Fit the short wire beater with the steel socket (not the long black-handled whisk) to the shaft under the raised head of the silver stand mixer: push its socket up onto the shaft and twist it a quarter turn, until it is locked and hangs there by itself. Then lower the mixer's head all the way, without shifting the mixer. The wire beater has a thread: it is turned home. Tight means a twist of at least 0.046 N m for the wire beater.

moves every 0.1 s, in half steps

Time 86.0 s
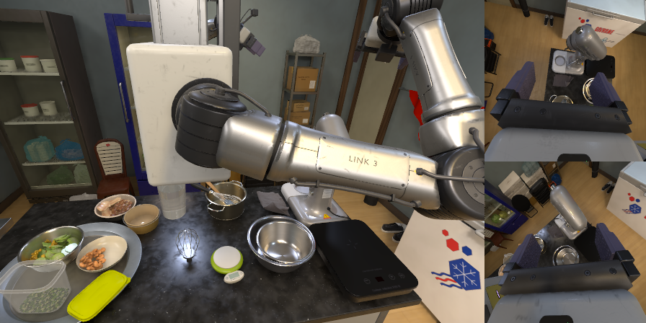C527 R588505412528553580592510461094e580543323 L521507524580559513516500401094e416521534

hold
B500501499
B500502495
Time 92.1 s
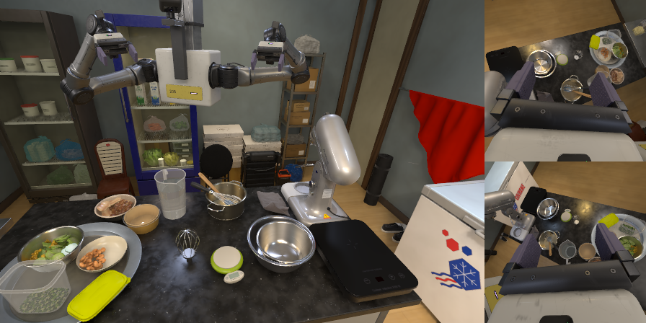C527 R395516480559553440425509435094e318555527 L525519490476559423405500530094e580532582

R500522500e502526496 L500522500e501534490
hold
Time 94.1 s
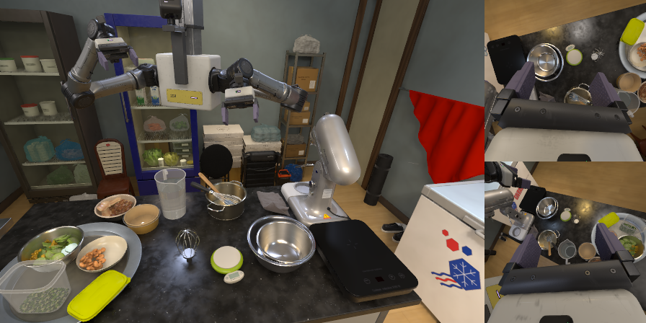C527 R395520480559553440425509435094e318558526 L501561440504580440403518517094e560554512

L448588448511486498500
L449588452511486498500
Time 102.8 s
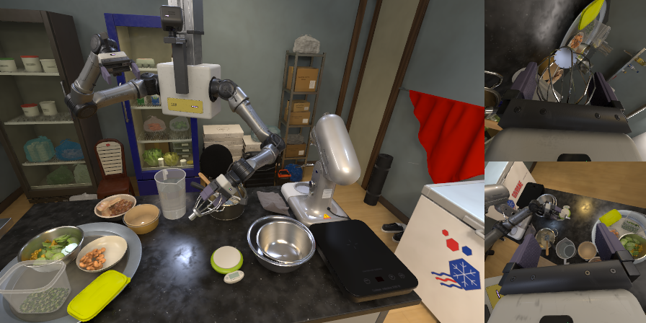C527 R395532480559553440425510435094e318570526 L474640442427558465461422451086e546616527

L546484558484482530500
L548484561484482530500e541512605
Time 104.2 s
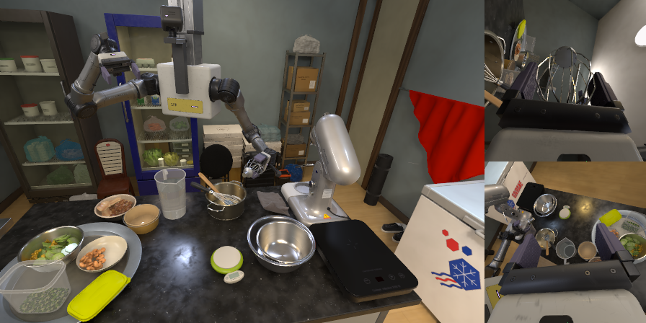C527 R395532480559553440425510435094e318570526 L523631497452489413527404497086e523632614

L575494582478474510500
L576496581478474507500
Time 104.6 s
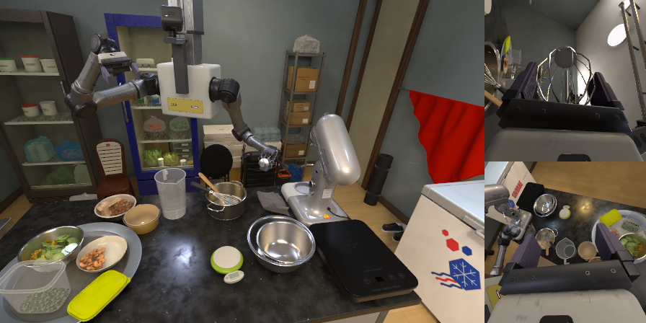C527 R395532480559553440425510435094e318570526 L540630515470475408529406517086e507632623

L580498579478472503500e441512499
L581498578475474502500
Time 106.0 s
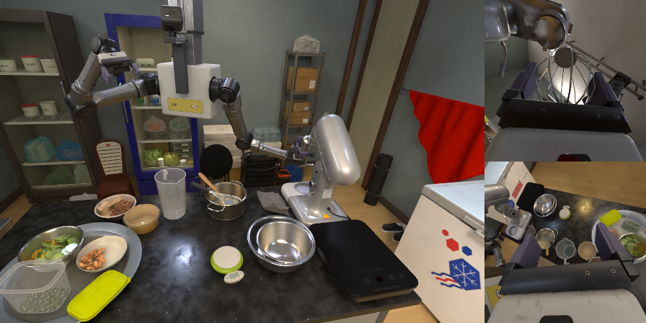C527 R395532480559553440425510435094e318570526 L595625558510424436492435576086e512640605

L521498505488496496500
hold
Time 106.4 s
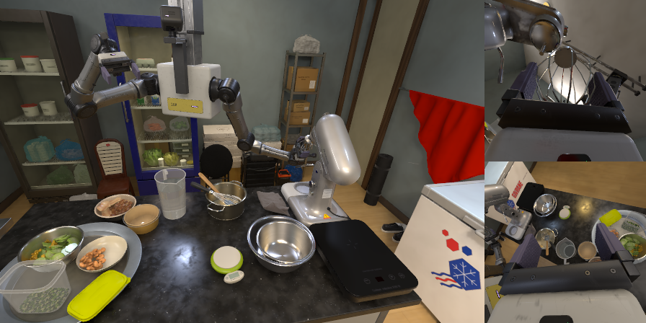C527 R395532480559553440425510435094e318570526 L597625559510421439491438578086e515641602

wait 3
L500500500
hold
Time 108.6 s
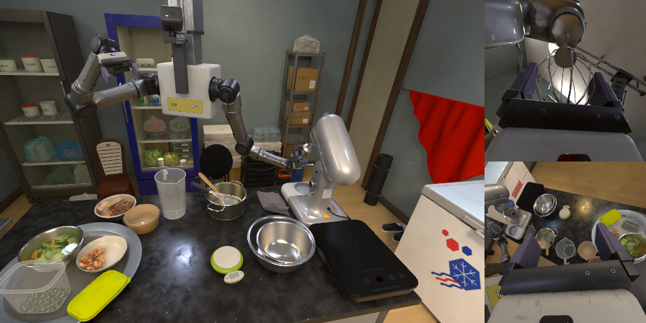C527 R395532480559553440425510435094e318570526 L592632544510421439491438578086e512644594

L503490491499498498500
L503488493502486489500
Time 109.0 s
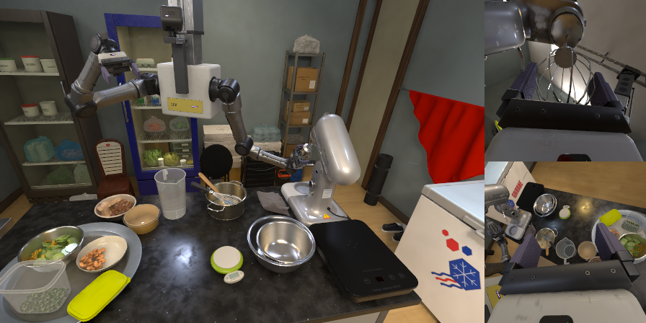C527 R395532480559553440425510435094e318570526 L592632544510422439479438576086e512645592

L503490493507448459500e490512463
L504490492507440452500
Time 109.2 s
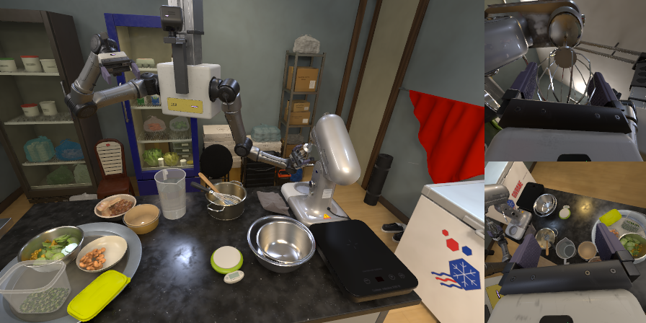C527 R395532480559553440425510435094e318570526 L592632544510422439457441568086e511646589

L504490492507438449500
L503490493507436449500
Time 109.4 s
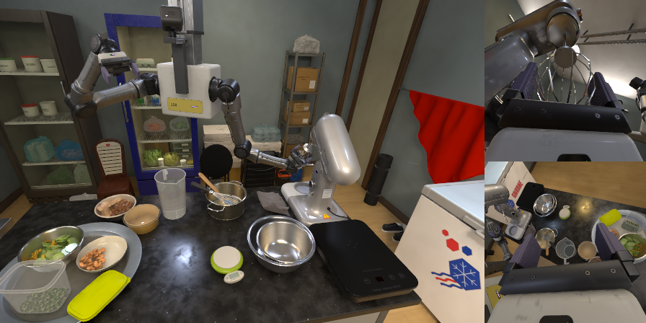C527 R395532480559553440425510435094e318570526 L592632544510422439439446558086e510647585

L503490493507436449500
L503490493507436449500
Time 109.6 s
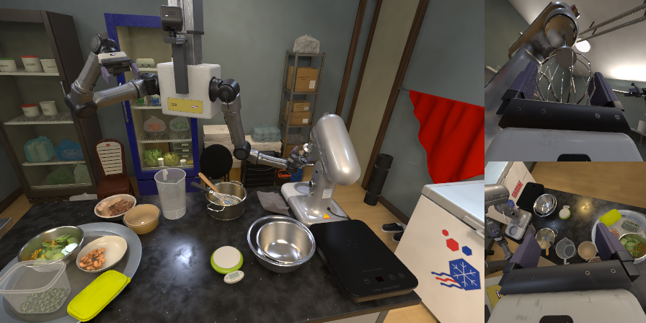C527 R395532480559553440425510435094e318570526 L592632544511422439419457540086e509647582

L504492495507440452500
L504492495506446455500
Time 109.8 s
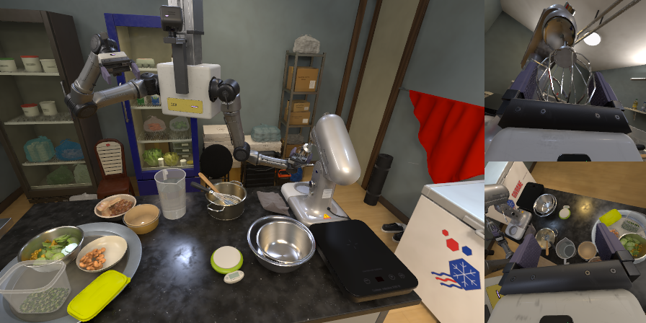C527 R395532480559553440425510435094e318570526 L592632544511422439406472519086e508648578

L502494496505452461500
L503494498504460466500
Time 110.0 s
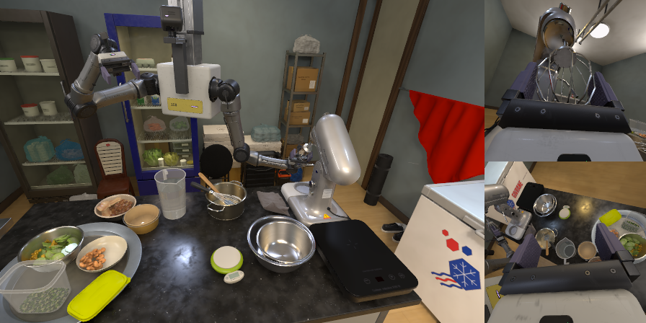C527 R395532480559553440425509435094e318570526 L592632544511422439401486500086e508648575

L501496497503466472500
L502496499502474477500
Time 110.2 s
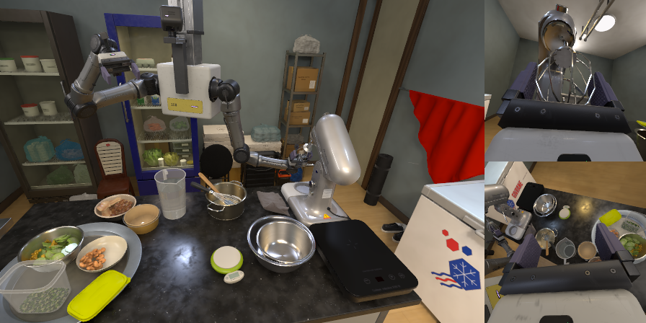C527 R395532480559553440425509435094e318570526 L592632544511422439401499484086e508648573

L502496499502480482500
L501494502501488487500
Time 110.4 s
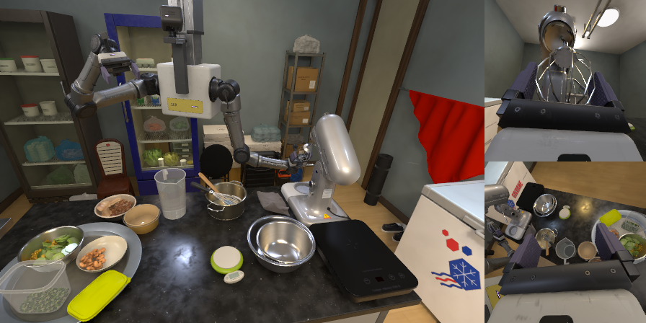C527 R395532480559553439425509435094e318570526 L592632543511422439403504477086e508648572

hold
L501496504
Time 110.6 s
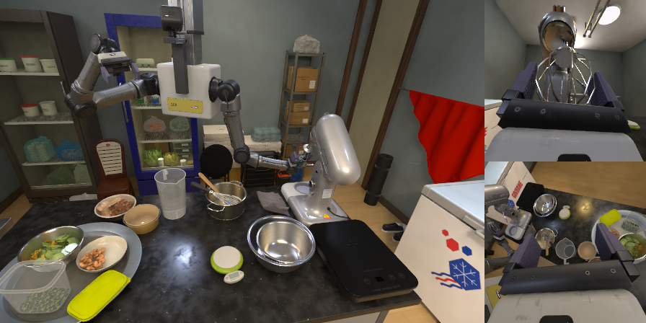C527 R395532480559553439425509435094e318570526 L592632543511422439403506475086e508648572

L500498507
L498500508
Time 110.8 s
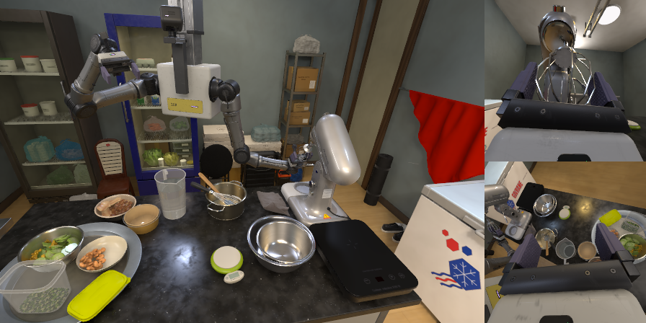C527 R395532480559553439425509435094e318570526 L592632543511422439403506475086e508648572

L499500510
L499502510
hold
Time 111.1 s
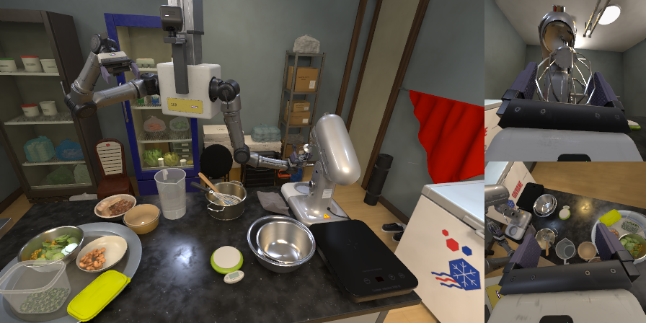C527 R395532480559553439425509435094e318570526 L592632543511422439403506475086e508648572

hold
L499502510499500498510
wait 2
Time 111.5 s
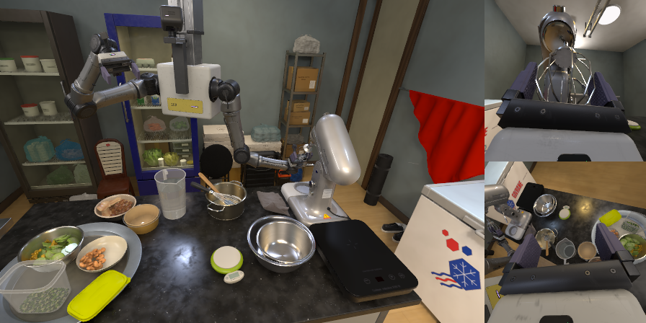C527 R395532480559553439425509435094e318570526 L592632543511422439404506474088e508648572

hold
hold
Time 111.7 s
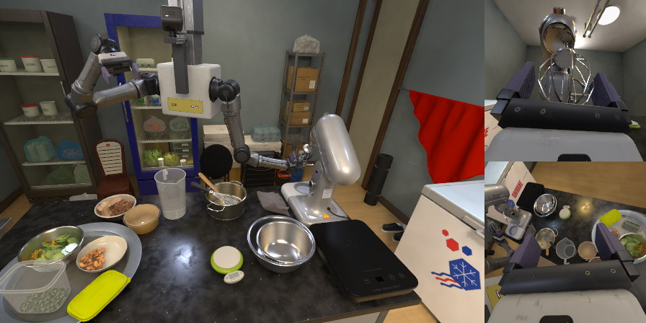C527 R395532480559553440425510435094e318570526 L592632545511422439404507474094e508648572

hold
L497502509
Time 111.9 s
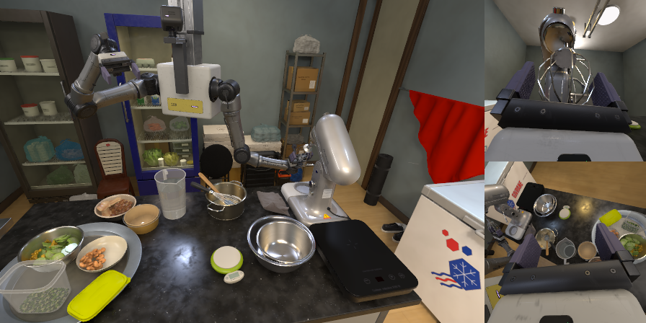C527 R395532480559553440425510435094e318570526 L592632544511421439404507474094e508648572

L492502527
L488496547
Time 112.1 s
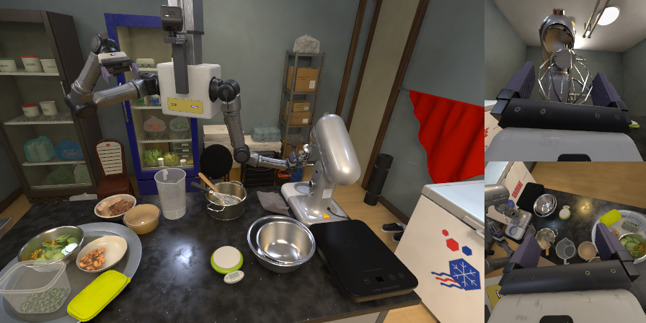C527 R395532480559553440425510435094e318570526 L591633547511421439404507474094e507648574

L482480560e482502527
L478464568502502496500e477502534
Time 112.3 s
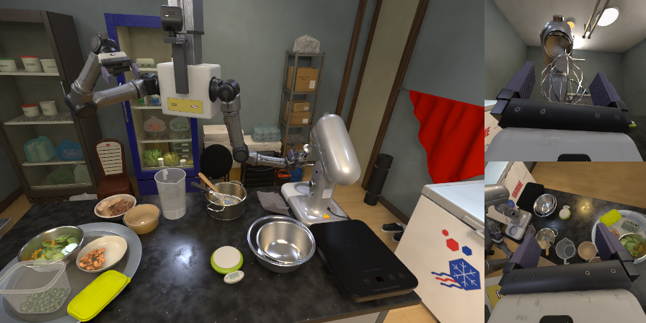C527 R395532480559553440425510435094e318570526 L590631553511421439404507474094e505649576

L475454570507504493500
L474448558513506487500
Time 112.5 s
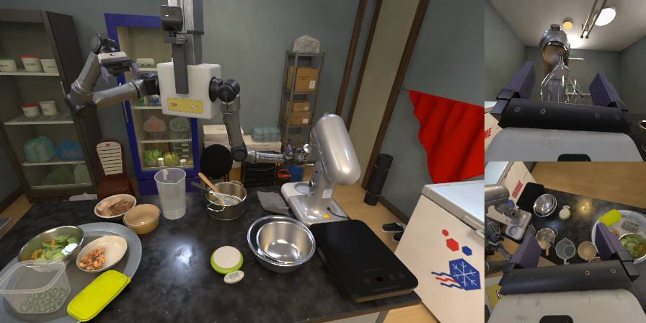C527 R395532480559553440425510435094e318570526 L587626560508423437403510476094e503649581

L471448536520506479500
L469450511524508474500
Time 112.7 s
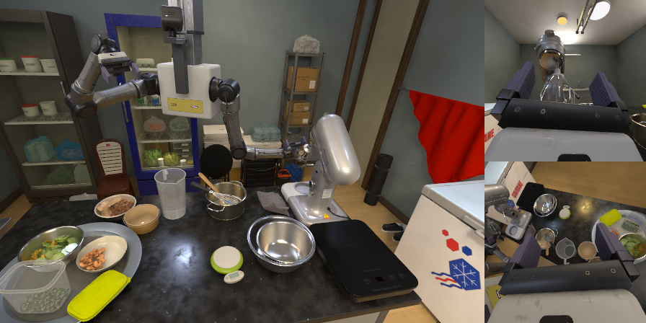C527 R395532480559553440425510435094e318570526 L584621564501427432404518479094e503648587

L467448493525506473500
L466444477528504474500
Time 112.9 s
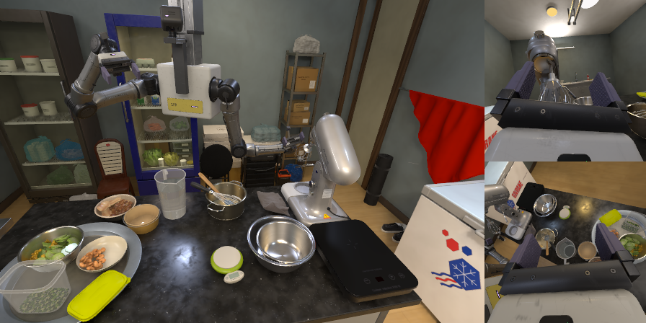C527 R395532480559553440425510435094e318570526 L582617564495432427405526483094e503647591

L466442460530502473500
L469440446528500474460
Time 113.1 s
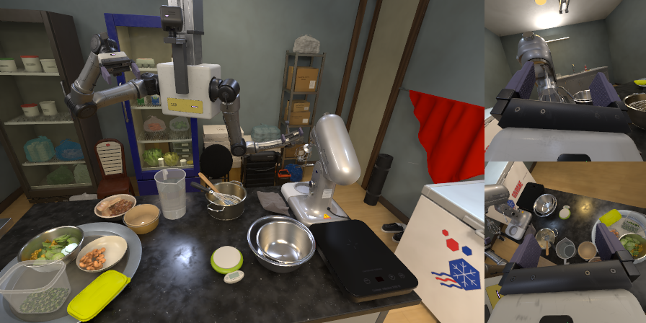C527 R395532480559553440425510435094e318570526 L577609560486444418409539488094e503646594

L471438432528496474460
L475438423529494475460
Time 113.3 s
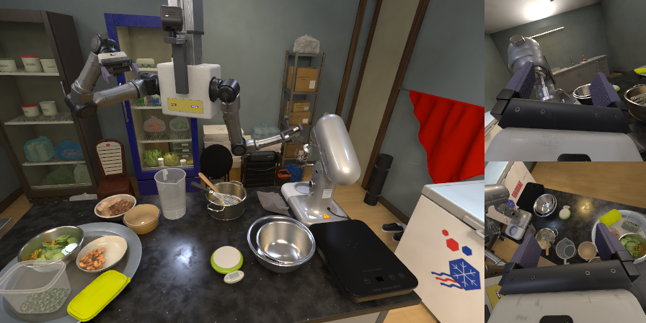C527 R395532480559553440425510435094e318570526 L575604555483451414412547491094e503646595

L480438417529494475500e531494499
L486438411530492477500e543492495
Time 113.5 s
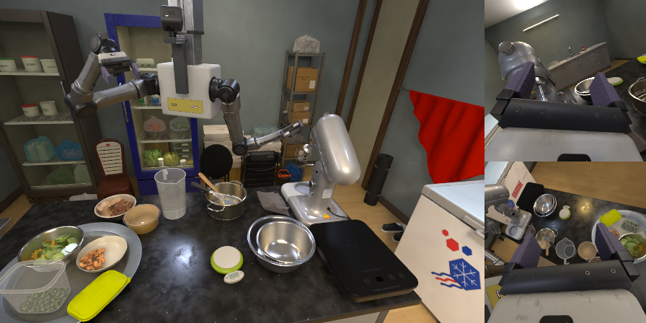C527 R395532480559553440425510435094e318570526 L572596545481465408418557496094e506645595

L492440406529490478500
L497442406528488481500
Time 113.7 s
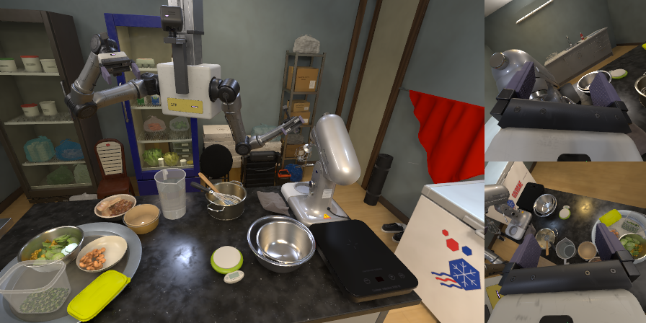C527 R395532480559553440425510435094e318570526 L571590535482477404423564499094e512644595

L503444404529486483500
L510446404531486482460
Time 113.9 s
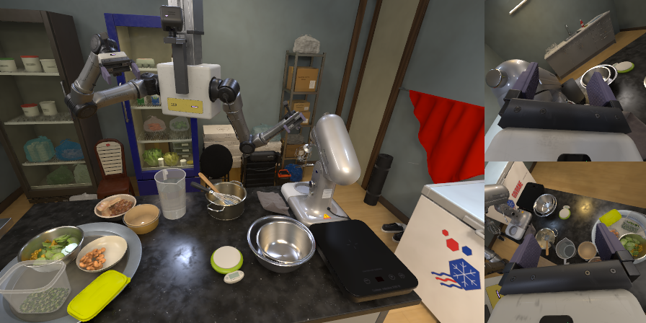C527 R395532480559553440425510435094e318570526 L571584525485488402427569503078e520641595

L516448405531484482460
L520450407530482484460e608444481
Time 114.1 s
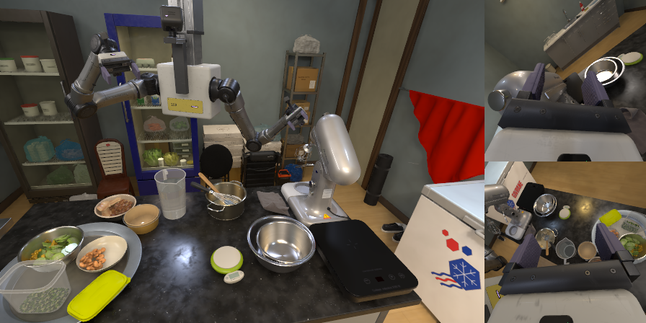C527 R395532480559553440425510435094e318570526 L572579515490501401432573508060e531637594

L525454411532482486460e609436472
L531458417533482488460
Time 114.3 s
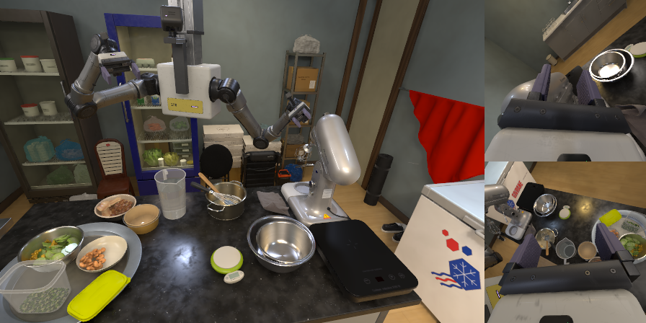C527 R395532480559553440425510435094e318570526 L574574505496512401435575512042e542630592

L537462422533482488460
L540466430534482489467
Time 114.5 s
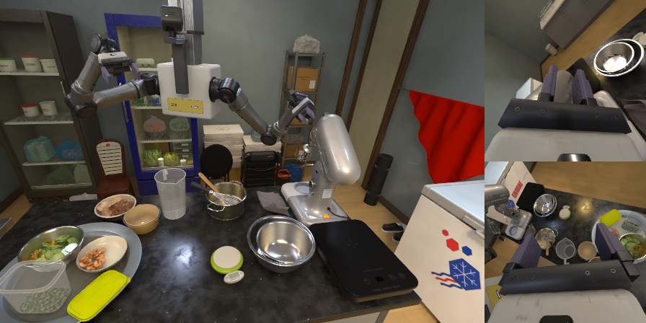C527 R395532480559553440425510435094e318570526 L578570497503524403438577517024e553622588

L543470438534480489500
L546476447533480492500
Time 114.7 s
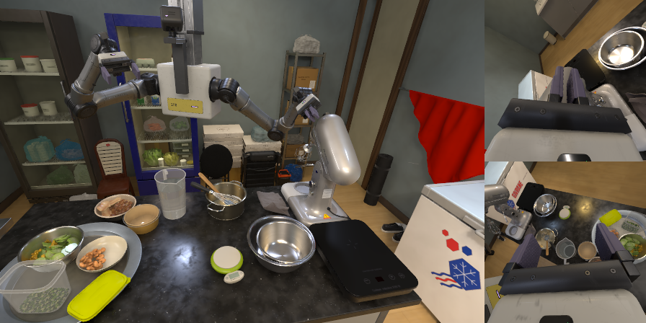C527 R395532480559553440425510435094e318570526 L582566490510535407440577522006e562613584

L546482457532480493500
L544488468530482494500
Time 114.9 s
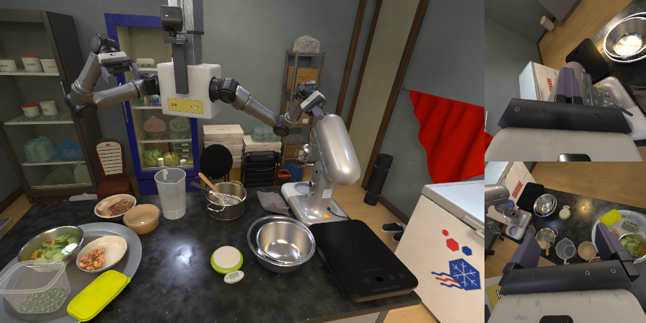C527 R395532480559553440425510435094e318570526 L586564486518545412440576527000e568604580

L542492477530484494500
L543494485529484497500
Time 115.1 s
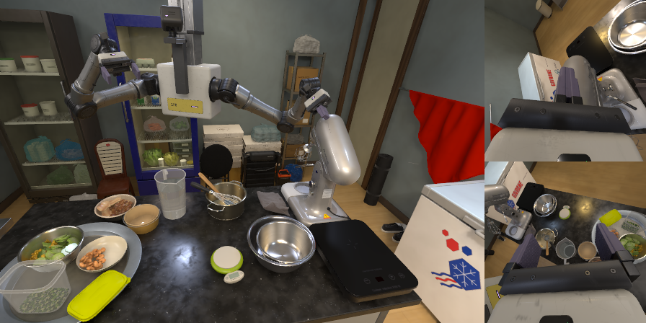C527 R395532480559553440425510435094e318570526 L591564483523554419440574532000e572597577

L540496492528484498500
L538500499527486497500
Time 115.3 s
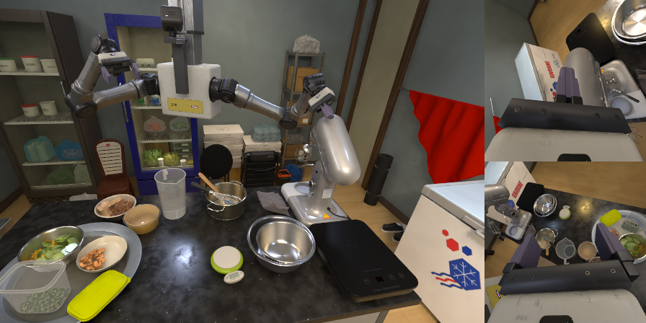C527 R395532480559553440425510435094e318570526 L595563482528561426439571535000e574592574

L537506504525486498500
L536508510525486498500
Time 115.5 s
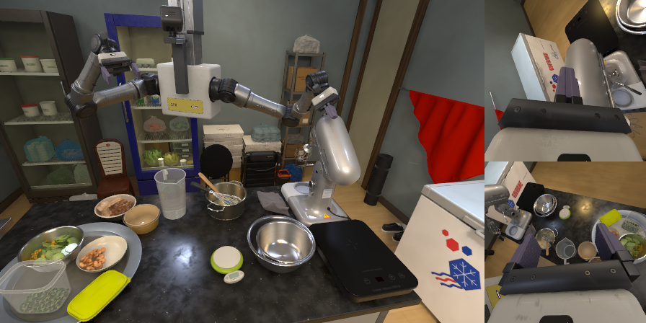C527 R395532480559553440425510435094e318570526 L599564482532568434438568539000e576588573

L533508514523488499500
L530508516522490500500
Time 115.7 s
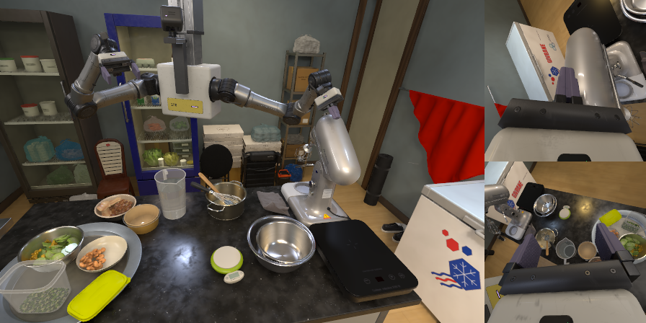C527 R395532480559553440425510435094e318570526 L603564484535573441436565542000e577585572

L528512520520490501500
L520516523516492499500
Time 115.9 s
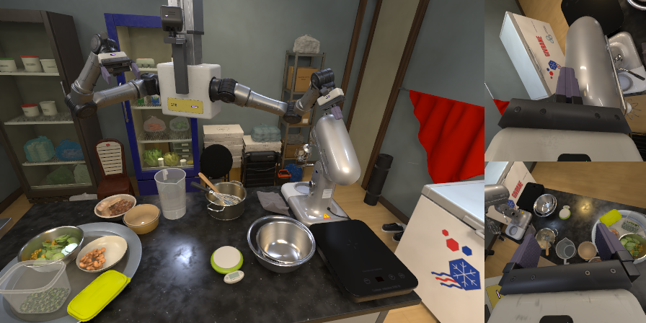C527 R395532480559553440425510435094e318570526 L606566486537577448434561544000e577583571

L508526526
L498528530503498501500
